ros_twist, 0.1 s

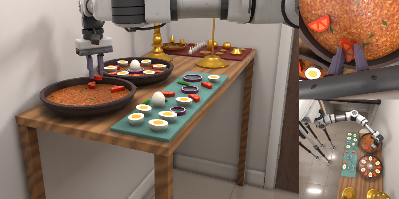R 859 -28 79, -1 0 -100, 50 86 0, 21. Base. Camera 75 839 411, 52 -78 -35, -84 -54 -2

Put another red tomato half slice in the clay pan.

twist: {linear: {x: 0.126, y: 0.186, z: -0.009}, angular: {x: 0.05, y: -0.01, z: 1.13}}
gripper: {position: 0.020}
cmd_vel: {linear: {x: 0.000, y: 0.000}, angular: {z: 0.00}}
